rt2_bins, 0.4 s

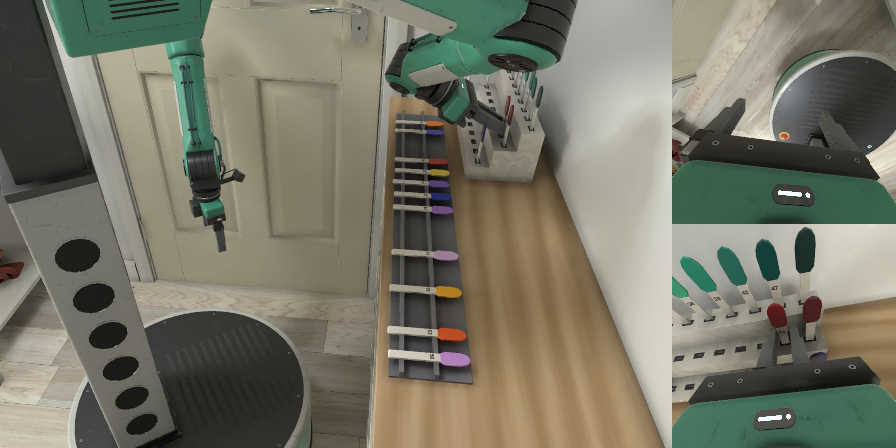R 649 -185 930, 72 -49 -49, -57 -82 0, 19. L 175 253 526, 0 0 -100, -2 -100 0, 110. Camera -77 -839 1412, 39 68 -62, 88 -48 1

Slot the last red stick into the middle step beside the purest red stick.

0 110 140 139 158 172 131 211 128 128 128 128 128 128 0
